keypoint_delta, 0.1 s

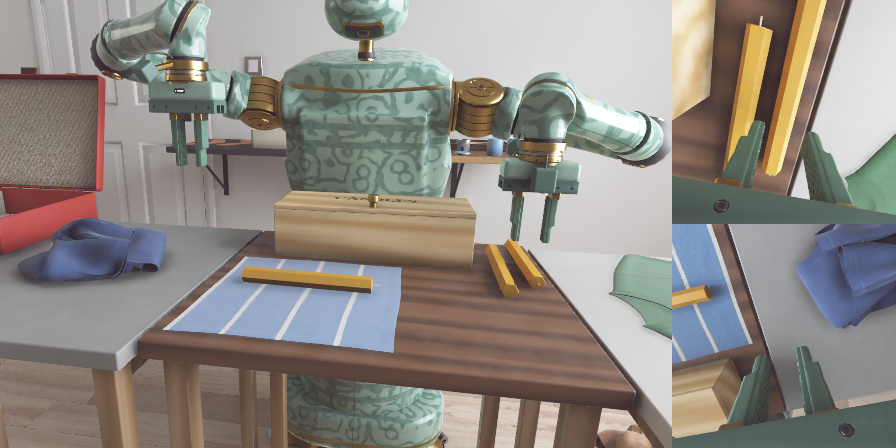R -237 93 757, 0 100 0, -98 0 18, 24. L 324 204 726, 0 100 0, 99 0 -17, 36. Base. Camera 272, 0 26 97, 100 -2 0

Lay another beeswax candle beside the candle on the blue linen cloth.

R500500500 L502526516500499502500499500 B500500500
